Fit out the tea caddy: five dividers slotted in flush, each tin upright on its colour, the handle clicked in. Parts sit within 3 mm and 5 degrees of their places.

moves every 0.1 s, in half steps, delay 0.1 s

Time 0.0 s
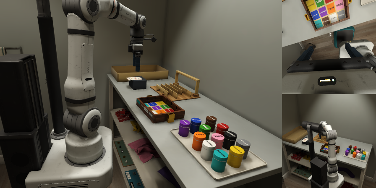C521 R496557499500600500514500401110e452488418

hold
R500496500
R500488500e500488500
R500474500e500472500
R500462500e500460500
R500452500e500456500
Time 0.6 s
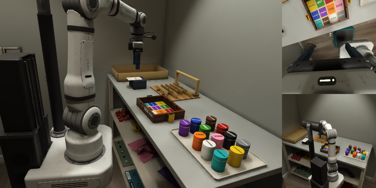C521 R496553500500600500514500401110e452486418

R500444500e500456500
R500448500e500456500
R500454500e500456500
R500458500e500456500
R500456500e500456500
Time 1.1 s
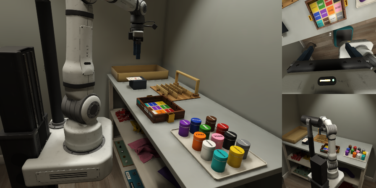C521 R496540500500600500514500401110e452474418

R500456500e500456500
R500456500e500456500
R500458500e500456500
R500456500e500456500
R500456500e500456500
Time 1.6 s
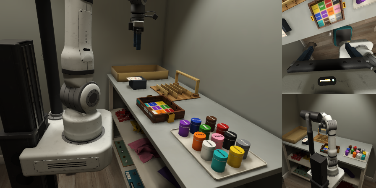C521 R496528500500600500514500401110e452463418

R500458500e500456500
R500458500e500456500
R500460500e500456500
R500466500e500456500
R500478500e500468500
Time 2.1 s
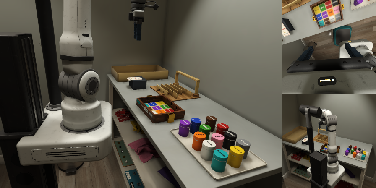C521 R496517500500600500514500401110e452451418

hold
hold
hold
hold
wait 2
B499500505
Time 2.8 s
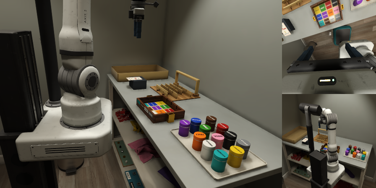C521 R496516500500600500514500401110e452448418

B498500512
B496500523
B494500535
R497500501 B493500546
B492500557
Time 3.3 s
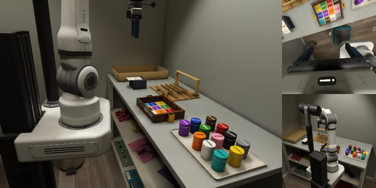C521 R492516501500600500518500402110e450447418

B491500567
B489500577
R497498501 B488500587
B487500596
B487500604
